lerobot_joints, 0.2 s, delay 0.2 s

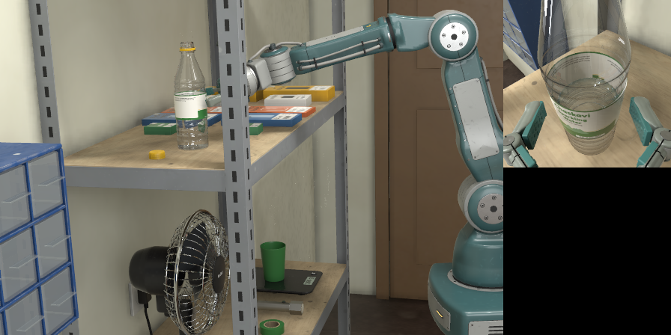R joints 5 7 97 -98 -35 -92, 624 58 625, 83 49 -28, 51 -86 0, 70. Camera 497 1683 862, 2 -97 -23, -100 -1 -4
{"j1.pos": 5.3, "j2.pos": 7.1, "j3.pos": 97.0, "j4.pos": -97.6, "j5.pos": -34.7, "j6.pos": -91.9, "grip.pos": 99}

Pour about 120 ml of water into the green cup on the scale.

{"j1.pos": 9.6, "j2.pos": 0.5, "j3.pos": 95.8, "j4.pos": -118.0, "j5.pos": -42.3, "j6.pos": -72.5, "grip.pos": 99}
